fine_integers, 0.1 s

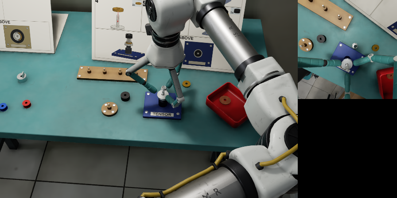R 523 -391 914, 0 0 -100, -12 -99 0, 34, tips 0 -23 167, 20 11 168, -20 12 167. Base. Camera -38 -342 1622, 62 -1 -78, -4 -100 -1
52333,-39149,91426,-31318,1850,60,3361,0,-2303,16749,2041,1150,16750,-1998,1171,16737,0,0,0

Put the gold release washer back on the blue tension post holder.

52392,-39114,93851,-31320,1846,58,3233,0,-2157,16752,1896,1100,16746,-1900,1127,16732,-1,-3,0
